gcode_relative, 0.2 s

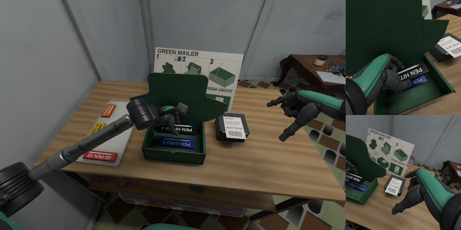R 432 -247 246, 8 42 -90, 100 0 9, 72, tips 15 -12 123, 16 106 124, 6 43 74, -10 40 66, -21 39 60. L 469 42 117, 0 -36 -93, -100 -1 0, 24, tips 17 -22 124, 15 -77 125, 7 -45 62, -10 -43 56, -22 -42 51. Base. Head 7 41. Camera 129 10 556, 68 9 -73, 12 -99 -1

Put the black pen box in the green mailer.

T1 G91 G1 X0.0 Y0.0 Z0.0 A0.0 B0.0 C0.0 S71.1
T2 G91 G1 X-0.2 Y1.0 Z-31.4 A0.0 B0.0 C0.0 S9.0
